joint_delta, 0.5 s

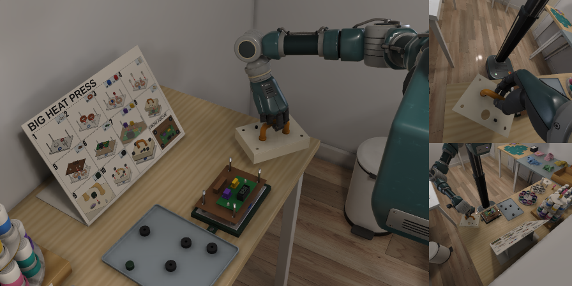R joints 42 55 -51 73 81 -104 -127, 438 -393 146, 3 -25 -97, -78 60 -18, 10, tips 15 34 124, 24 58 125, 5 58 125, -10 42 56, -22 41 51. Torso joints 843. Base. Camera 73 631 1024, 35 -66 -66, -88 -47 -1

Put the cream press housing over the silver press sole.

R485517562510568525701490t502525490i498489496m500487494r500500500l501499501 B500500500
